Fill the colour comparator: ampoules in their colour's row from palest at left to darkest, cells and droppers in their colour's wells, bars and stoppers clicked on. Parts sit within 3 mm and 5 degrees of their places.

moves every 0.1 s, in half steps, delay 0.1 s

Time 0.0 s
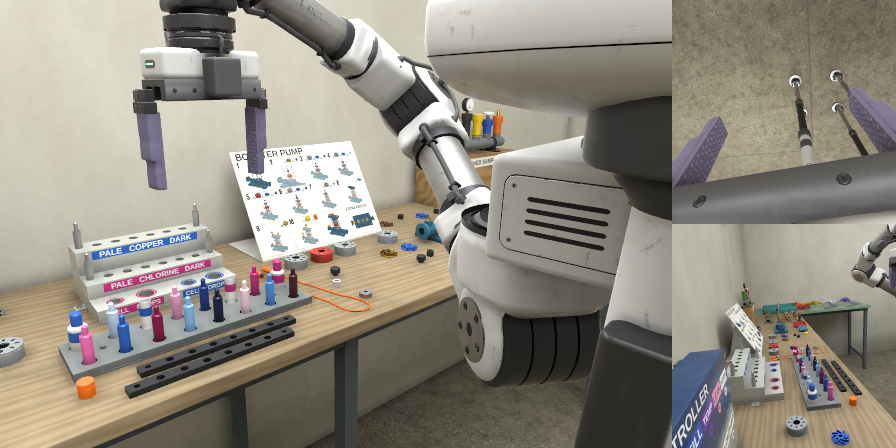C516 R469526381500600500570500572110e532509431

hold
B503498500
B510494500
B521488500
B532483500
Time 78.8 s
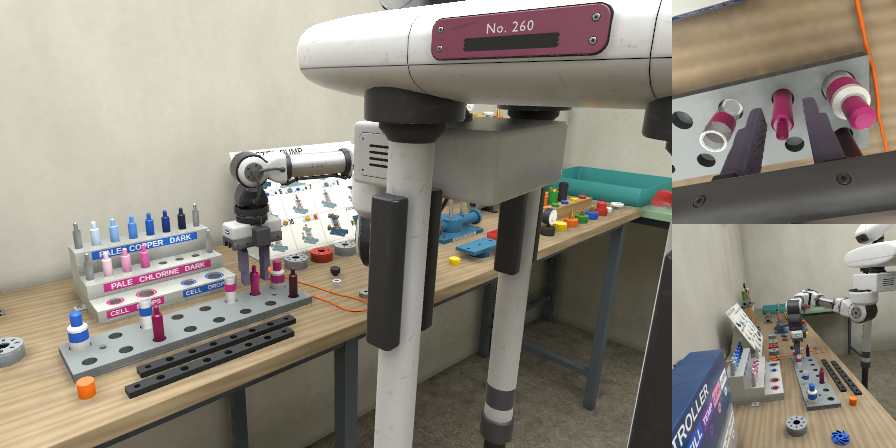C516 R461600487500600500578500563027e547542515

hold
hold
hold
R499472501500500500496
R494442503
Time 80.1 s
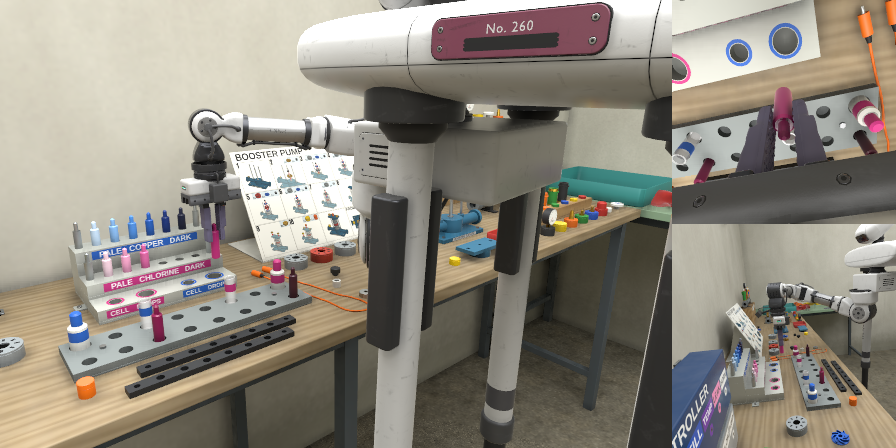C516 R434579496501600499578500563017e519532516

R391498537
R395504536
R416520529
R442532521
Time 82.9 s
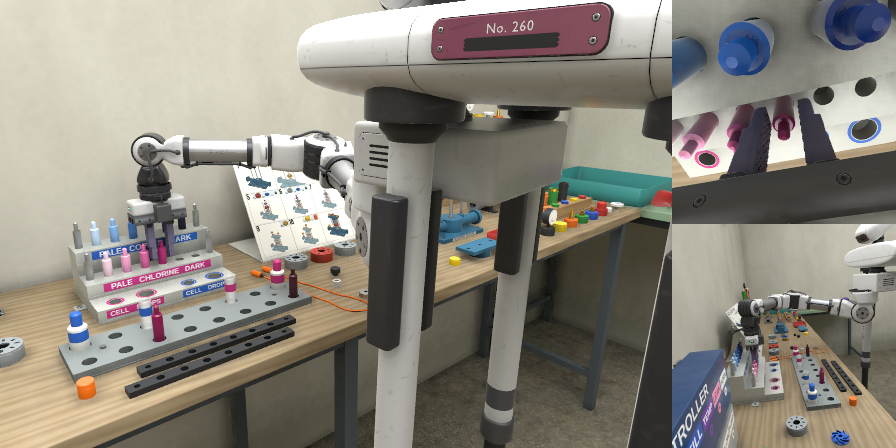C516 R408592505501600500578499563026e497539513

R503424492
R507406476
R516420448500500500508
R525456417
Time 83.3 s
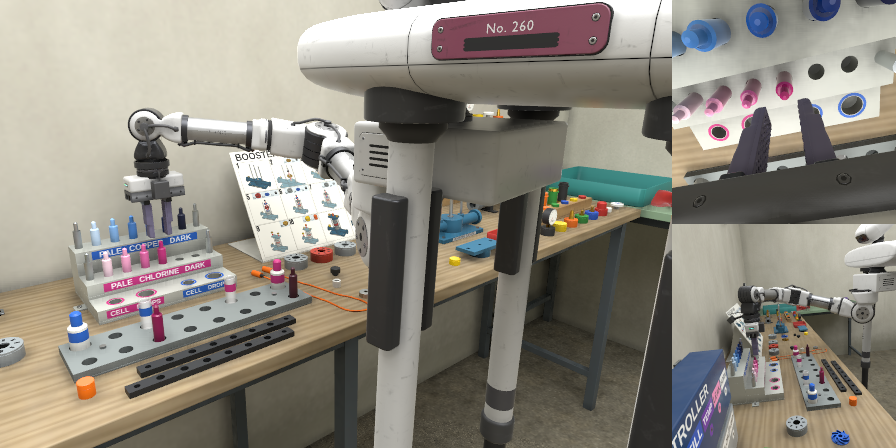C516 R409576500501600500578499563026e497531511

R530494397
R532516390
R535526390
R535530390e496494496
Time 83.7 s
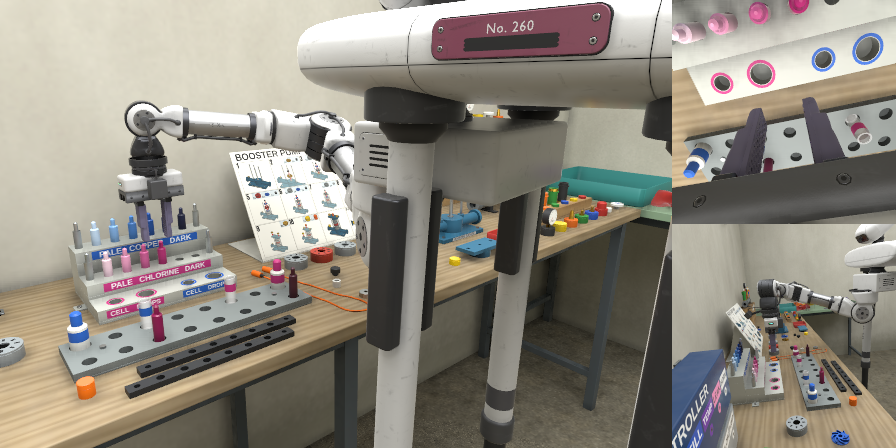C516 R415577479501600501578499563034e499529511

R533530389e487492493
R533528389
R533528389
R533528391
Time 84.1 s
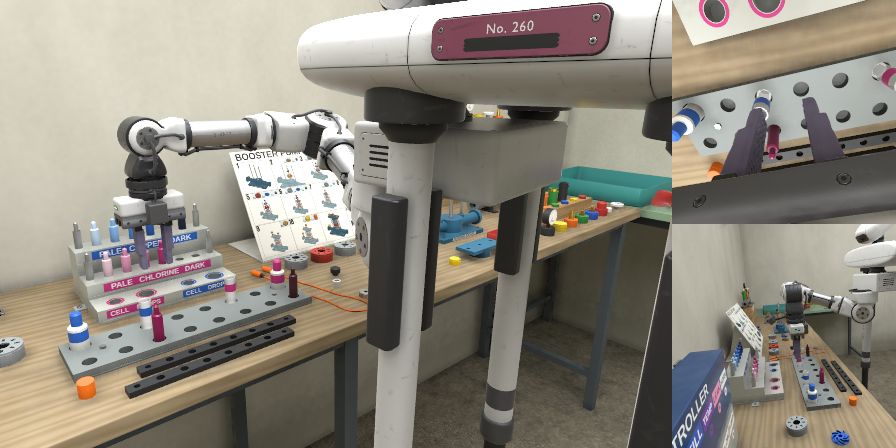C516 R422583456500600501578499563034e495527509

R529526404497500500500
R523520427
R513512453
R506506477
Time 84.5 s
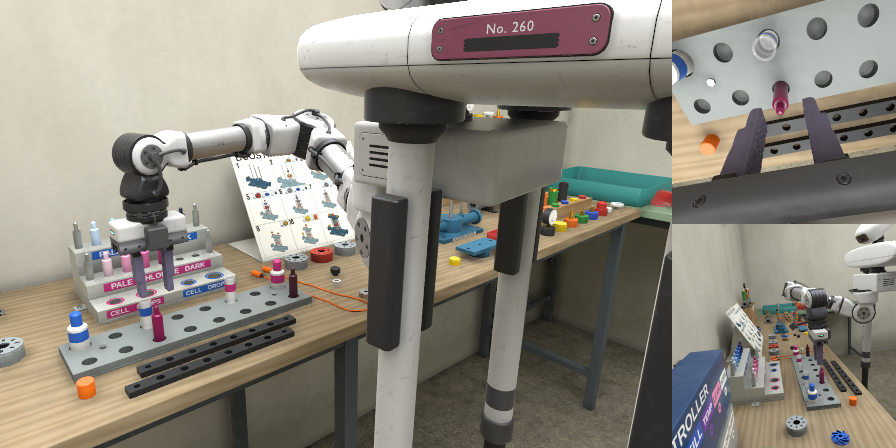C516 R427587441500600500578500563034e489527506

hold
hold
hold
hold
R499516501
